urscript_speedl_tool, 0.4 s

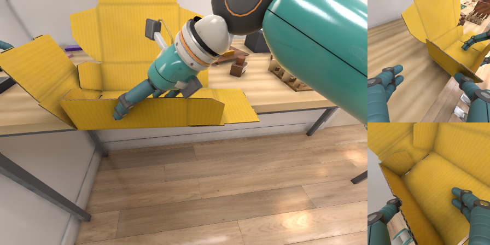R -83 186 248, -63 75 21, 54 23 81, 92, tips 0 -56 145, 12 53 147, -12 54 145. L -324 104 277, 53 66 54, 73 -3 -68, 102, tips 0 61 145, 12 -59 147, -12 -59 146. Base. Head -8 44. Camera 1023, 0 69 72, 100 0 0

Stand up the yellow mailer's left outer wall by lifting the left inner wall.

speedl(in_tool([0.000, 0.000, 0.000, 0.00, 0.00, 0.00]), a=5) # right
rq_move(70) # right
set_thumb([0.000, 0.000, 0.000]) # right
set_index([0.000, 0.000, 0.000]) # right
set_middle([0.000, 0.000, 0.000]) # right
speedl(in_tool([0.046, 0.030, 0.067, -0.25, 0.04, -0.38]), a=5) # left
rq_move(46) # left
set_thumb([0.000, 0.000, 0.000]) # left
set_index([0.000, 0.000, 0.000]) # left
set_middle([0.000, 0.000, 0.000]) # left
set_base([0.000, 0.000, 0.000])
set_head([0.00, 0.00])
